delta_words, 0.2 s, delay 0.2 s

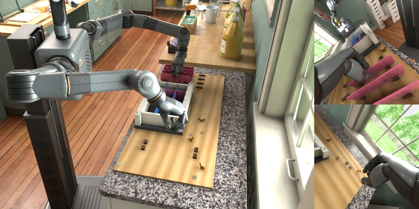R 60 659 866, -1 100 0, 100 1 8, 14, tips 17 32 124, 25 62 124, 6 62 125, -13 40 67. L 112 817 1556, -3 99 -11, 23 12 97, 1, tips 17 -37 124, 24 -54 125, 6 -54 125, -13 -40 67. Base. Camera 874, 0 55 84, 100 0 0

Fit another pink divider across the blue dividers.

R right 0 open 1t500500500i500500500m500500500r500500499 L up 2 close 1t505466482i499517491m500517490r500500497 B500500500
